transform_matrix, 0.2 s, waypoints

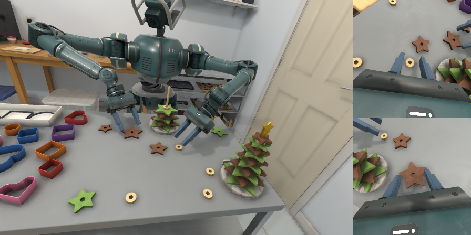R 467 -125 834, 56 43 -70, 61 -80 -1, 64. L 568 60 848, 29 -65 -70, -91 -41 0, 40. Base. Camera 1021 -86 1205, -84 22 -50, 17 98 15
right matrix: 0.563 0.605 0.563 0.467 0.423 -0.796 0.433 -0.125 0.710 -0.005 -0.704 0.834; gripper: 0.064
left matrix: 0.292 -0.910 0.294 0.568 -0.640 -0.414 -0.647 0.060 0.711 0.000 -0.704 0.848; gripper: 0.040
base: 0.000 0.000 0.000

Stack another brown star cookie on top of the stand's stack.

right matrix: 0.565 0.598 0.568 0.467 0.418 -0.801 0.428 -0.125 0.711 -0.004 -0.703 0.820; gripper: 0.061
